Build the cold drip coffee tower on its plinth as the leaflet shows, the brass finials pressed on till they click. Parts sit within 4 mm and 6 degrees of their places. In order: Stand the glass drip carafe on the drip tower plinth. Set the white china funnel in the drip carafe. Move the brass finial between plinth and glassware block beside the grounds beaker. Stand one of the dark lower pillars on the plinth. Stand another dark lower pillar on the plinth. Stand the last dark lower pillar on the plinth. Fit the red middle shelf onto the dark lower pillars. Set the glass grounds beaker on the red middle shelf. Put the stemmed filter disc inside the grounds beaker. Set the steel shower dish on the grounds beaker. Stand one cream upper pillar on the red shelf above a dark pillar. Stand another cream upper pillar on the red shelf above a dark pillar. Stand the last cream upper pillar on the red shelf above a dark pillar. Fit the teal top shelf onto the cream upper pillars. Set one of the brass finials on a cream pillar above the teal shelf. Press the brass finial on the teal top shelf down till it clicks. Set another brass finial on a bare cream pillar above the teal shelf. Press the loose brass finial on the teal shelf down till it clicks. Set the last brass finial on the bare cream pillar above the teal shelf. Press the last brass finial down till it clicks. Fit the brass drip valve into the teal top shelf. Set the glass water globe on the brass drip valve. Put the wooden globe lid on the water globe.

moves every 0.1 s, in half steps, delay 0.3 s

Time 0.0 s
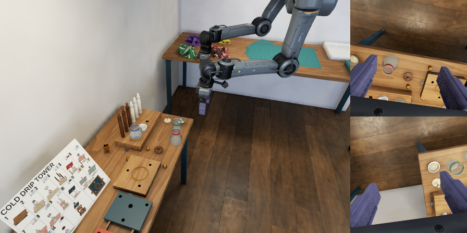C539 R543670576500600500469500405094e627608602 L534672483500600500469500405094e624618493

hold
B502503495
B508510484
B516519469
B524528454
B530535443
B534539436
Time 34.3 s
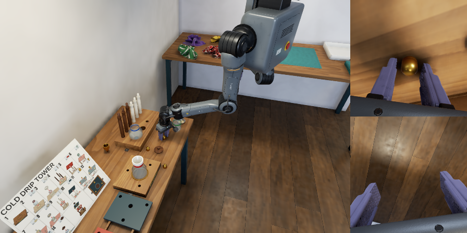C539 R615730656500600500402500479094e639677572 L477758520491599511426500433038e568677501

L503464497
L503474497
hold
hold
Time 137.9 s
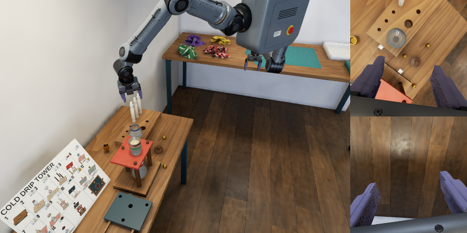C539 R652715670500600500400500504094e655662583 L442666495502594534597490521073e499542476

L468584578494496504500e470594515
L472574592492498504500e467592531
L477562598491502503500
L480546601492504504500
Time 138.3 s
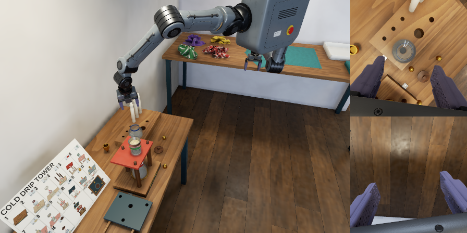C539 R652715670500600500400500504094e655662583 L434686507498595531596493527073e492564474

L485534596492506504500
L488522589491506501500
L490512577493506502500e481532551
L492504563495506503500
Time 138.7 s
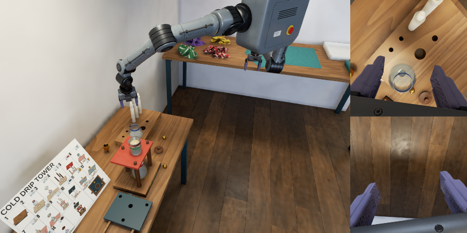C539 R652715670500600500400500504094e655662583 L429699529496597526597497525073e485582483

L494500544495504503500
L499502523
hold
L500500500500502500500
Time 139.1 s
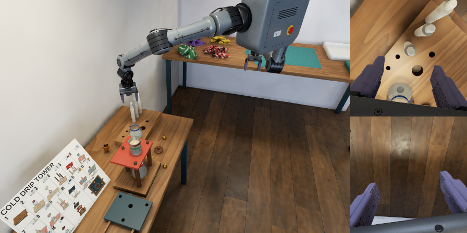C539 R652715670500600500400500504094e655662583 L427701545496598521598499521073e481590494

hold
hold
L499518504500498500473
L499538508
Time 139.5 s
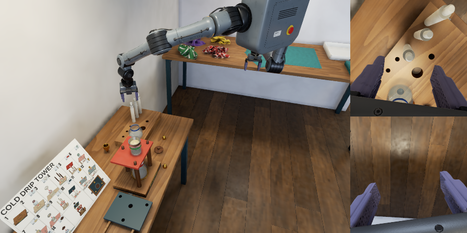C539 R652715670500600500400500504094e655662583 L427701547496598520598500520073e480592496

L501554511
L498560512
L496560511
L498556512
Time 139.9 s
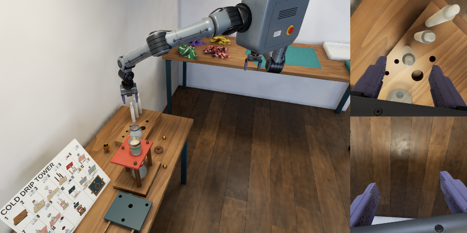C539 R652715670500600500400500504094e655662583 L426707548496598520598500521060e480594499

L499544510
L498532506
L497514501
hold
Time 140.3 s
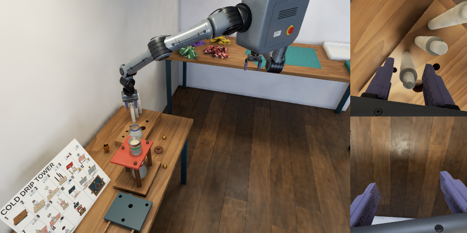C539 R652715670500600500400500504094e655662583 L426718550496598520598500521046e480603507

hold
L500500500502500501465
hold
hold
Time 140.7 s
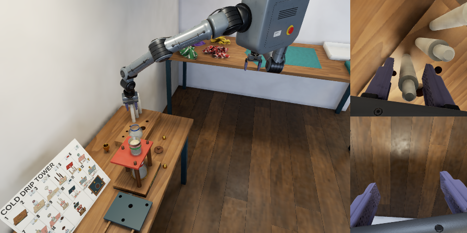C539 R652715670500600500400500504094e655662583 L426723551496598520598500521046e480606510

hold
hold
hold
hold
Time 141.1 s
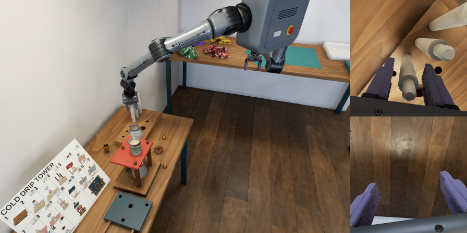C539 R652715670500600500400500504094e655662583 L426723551496598521598500521037e481606510

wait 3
L500478500
L499452496
L502432475500494500500
L505424451500486500500
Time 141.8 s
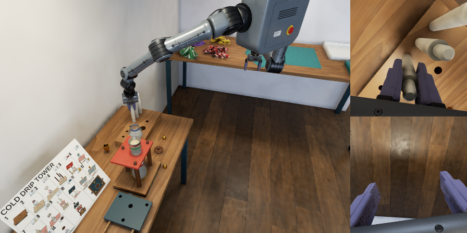C539 R652715670500600500400500504094e655662583 L426723551496598521598500520023e481606510

L509428427499480497500
L508436416501476498500
L508442412500474500500
L509444408500474500500
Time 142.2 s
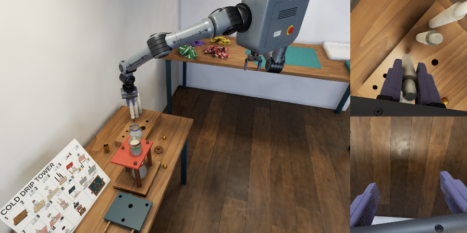C539 R652715670500600500400500504094e655662583 L426709546494598520597501526023e480595498

L508444410500474500500
L507446408501474498500
L506446410501474498500e537448451
L504446409500474500500e541452452
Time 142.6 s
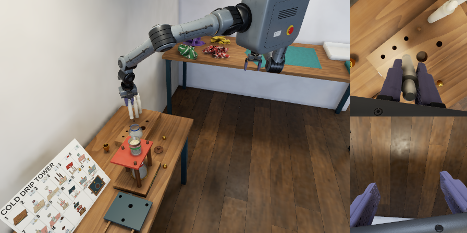C539 R652715670500600500400500504094e655662583 L428695526490598519590501544023e486580482

L504446409500474500500
L501444408500474500500
L501444408500476500500
L501444406500474500500
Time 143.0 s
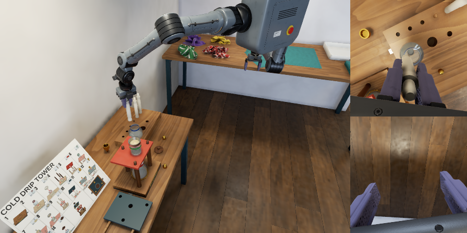C539 R652715670500600500400500504094e655662583 L430684508487598517580500559023e494568471

L501446406500474500500
L501448408500474500500e535476478
L504450404498474499500e537478478
L509454402498474499500e533480481
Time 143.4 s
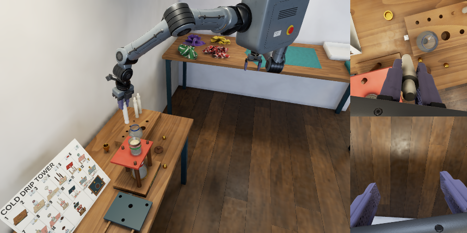C539 R652715670500600500400500504094e655662583 L430670485483598514565500576023e503558464

L513462401500474500500e531484483
L520472399500474500500e528488484
L528486400500474500500e529496482
L536500402500474500500e530504480
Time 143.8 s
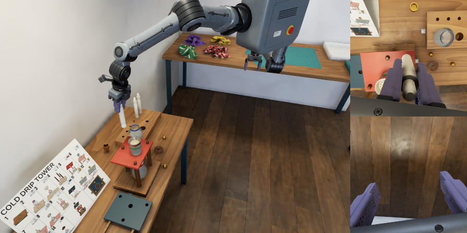C539 R652715670500600500400500504094e655662583 L432659464481598510549501587023e511553459

L543520407500474500500e528514478
L546540416500474500500
L541564433500476500500
L533578452498476499500
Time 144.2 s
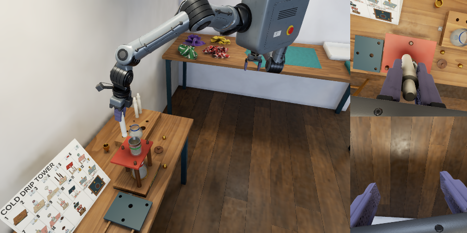C539 R652715670500600500400500504094e655662583 L438656441480598506530500595023e518552455

L519572475497482501500
L508556490497490501500
L501530496500494500500
hold
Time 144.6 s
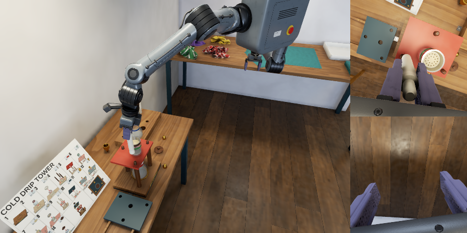C539 R652715670500600500400500504094e655662583 L447669426479598503511500599023e521559451

hold
hold
hold
hold
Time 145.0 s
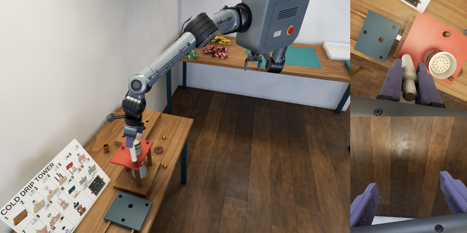C539 R652715670500600500400500504094e655662583 L448677425479598501505500600023e520564450

L500502500
L501506496
L501510496
L503510499
L500510500
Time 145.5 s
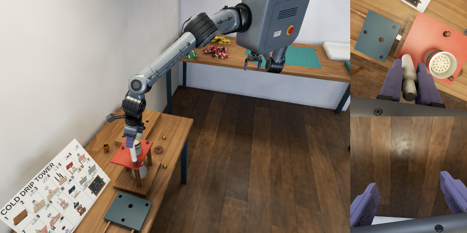C539 R652715670500600500400500504094e655662583 L448677425479598501505500600023e520564450

L500510500
L500510500
L500510500
L500510500
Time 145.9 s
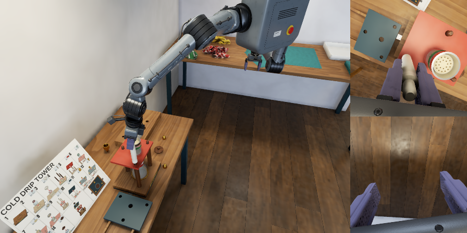C539 R652715670500600500400500504094e655662583 L448679424479598501505500600023e520566450

L500510500
L500510500
L500510500
L500508500
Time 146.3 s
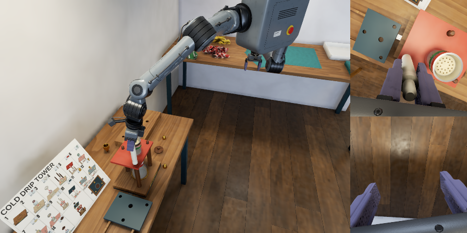C539 R652715670500600500400500504094e655662583 L448682424479598501505500600023e519567450

L500504500
hold
hold
L500500500500500500515
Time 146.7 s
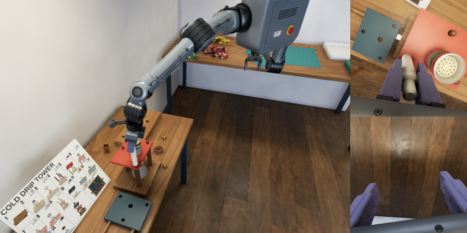C539 R652715670500600500400500504094e655662583 L448684424479598501505500600023e518569451

hold
hold
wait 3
L500494500
L504476499e515486494
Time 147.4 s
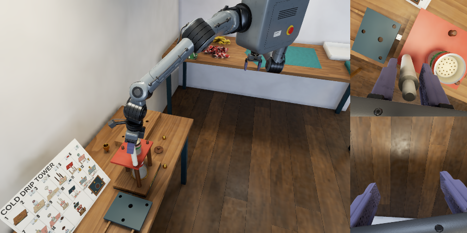C539 R652715670500600500400500504094e655662583 L448684424479598501505500600038e518569451

L511454499500500500508e521470492
L515436499e530454493
L515432499e529454495
L511442499
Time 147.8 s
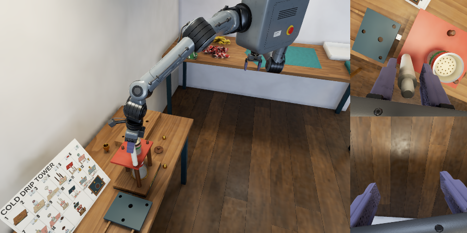C539 R652715670500600500400500504094e655662583 L448683424479598501505500600038e520567450

L508460501
L504482499
hold
hold
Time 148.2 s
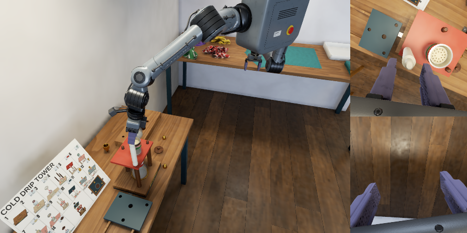C539 R652715670500600500400500504094e655662583 L451669424479598501505501600038e526558449

L499500502
hold
hold
L496490518
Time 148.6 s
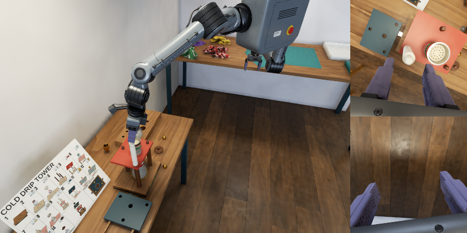C539 R652715670500600500400500504094e655662583 L452665424479598501505500600046e527556449

L491482539
L485482567
L480486586
L477500596500502500500
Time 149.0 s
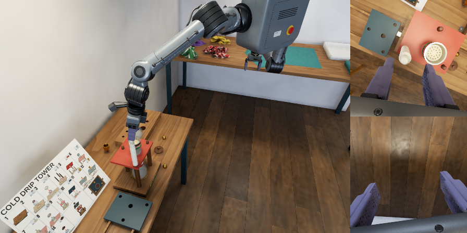C539 R652715670500600500400500504094e655662583 L452664425479598501505500600046e527555449

L478514598501506498500e476508509
L481524597499514496500e467518510
L481532597497522495500e456516517
L482536595497526497500e450514524
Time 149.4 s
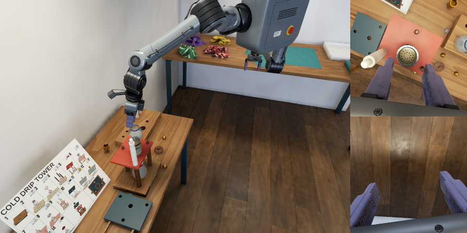C539 R652715670500600500400500504094e655662583 L447662446479598501507501600046e525552451

L482538593497526495500e447520527
L482538593497526495500e446526529
L482536595497526495500e448528531
L484532594497526495500e449530534
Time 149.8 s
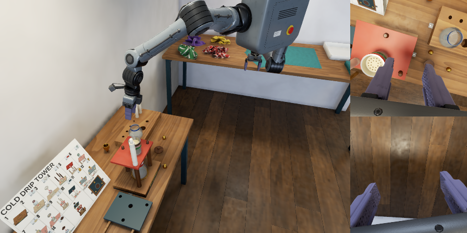C539 R652715670500600500400500504094e655662583 L443669467482598502523502597046e516555455

L484530596497526495500e451536534
L484530596497526497500e448534542
L484530596497528497500e449538546
L484528594497526495500
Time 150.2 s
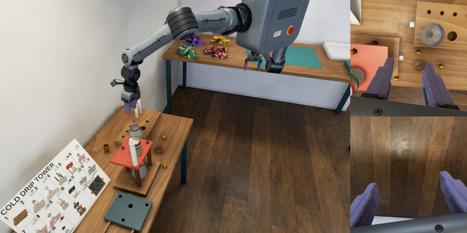C539 R652715670500600500400500504094e655662583 L439677488487599503542503591046e504562462

L485528596497526495500
L485530596497526495500
L487530597497526495500
L488532595497526497500
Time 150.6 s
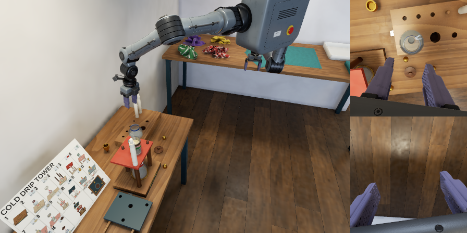C539 R652715670500600500400500504094e655662583 L435684510491600504560503580046e493570472

L490534596497526497500
L492532594495526496500
L494532597497526495500
L494532595497526495500
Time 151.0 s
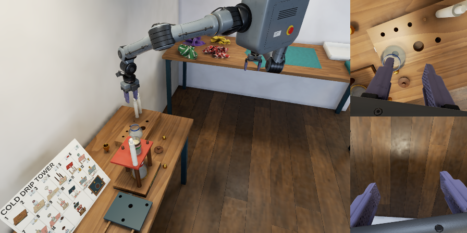C539 R652715670500600500400500504094e655662583 L433690528495600503574502568046e484582485

L496530589497524497500e482536595
L497522575498514499500
L496514551500506500500
L499510523
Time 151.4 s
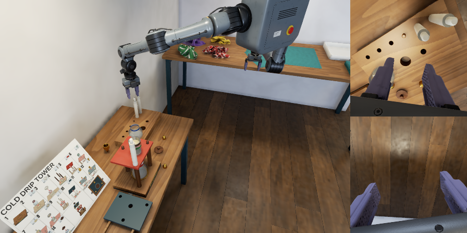C539 R652715670500600500400500504094e655662583 L431698552500600501587500549046e478594504

hold
hold
L497518501
L497540501
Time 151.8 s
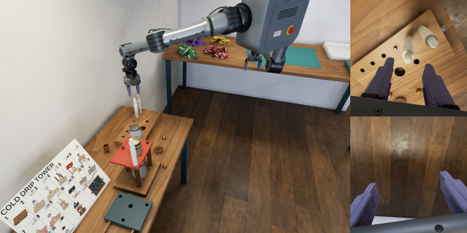C539 R652715670500600500400500504094e655662583 L430701562500600500589500545046e477598516

L500556500
L498562499
L500562500
L500556500
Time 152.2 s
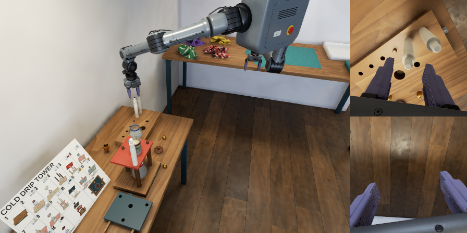C539 R652715670500600500400500504094e655662583 L430707562500600500589500545046e477600519

L501544498
L500530500
L498516499
hold
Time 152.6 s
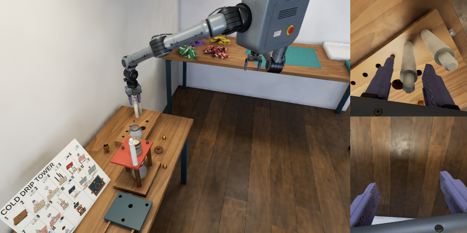C539 R652715670500600500400500504094e655662583 L430720562500600500589500545046e480608526

L500500500
L500500500500500500465
hold
hold
hold
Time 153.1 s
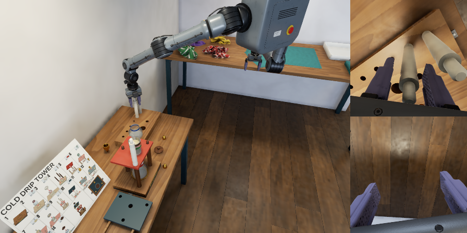C539 R652715670500600500400500504094e655662583 L430723562500600500589500545046e481611529

hold
hold
hold
hold
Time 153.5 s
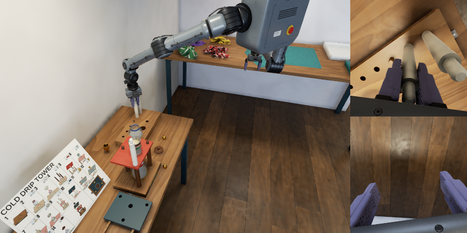C539 R652715670500600500400500504094e655662583 L430723562500600500589500545025e481611529

L500476500
L499450496
L499432472
L503428446
L501432425
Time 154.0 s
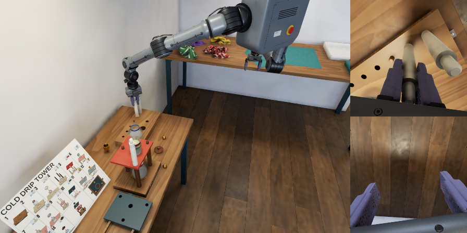C539 R652715670500600500400500504094e655662583 L430719562500600500589500545022e480609527

L501442412
L503448406
L504450404
L500450403498500499500
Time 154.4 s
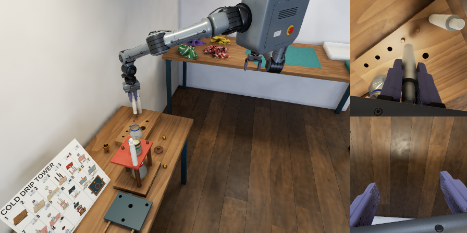C539 R652715670500600500400500504094e655662583 L430704549499600500589500545022e478598510

L499450405
L499450407
L498450405
L496454402
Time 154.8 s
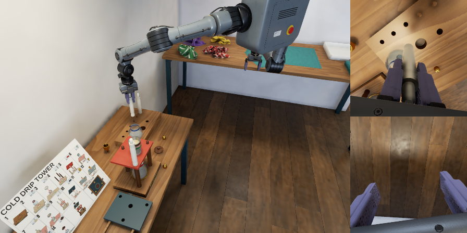C539 R652715670500600500400500504094e655662583 L431694530500600500589500545022e481587492

L496458402
L497464400
L497470398e526474466
L501474395e528476467
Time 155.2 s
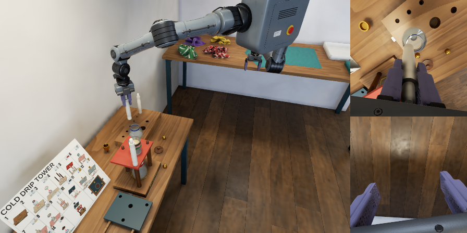C539 R652715670500600500400500504094e655662583 L430683509500600500589500545022e487577479

L501478393e523478474
L502484391e519480481
L501488395e516486484
L503494394
